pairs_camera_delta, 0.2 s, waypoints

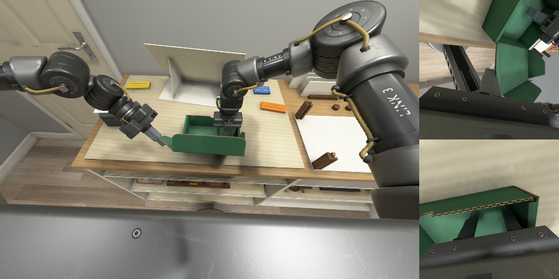R 72 -28 674, 0 54 84, 100 3 -2, 52. L -159 7 498, 63 65 44, 78 -50 -39, 0. Base. Head 2 57. Camera 579, 0 -54 -84

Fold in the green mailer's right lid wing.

R: position x=+1 y=+6 z=+9 rotation rx=-0.4 ry=-0.1 rz=+0.3 grip=+1 | L: position x=+28 y=-25 z=-5 rotation rx=+0.0 ry=-4.3 rz=+6.3 grip=+1 | base forward=+0 left=+0 turn_left=+0.0
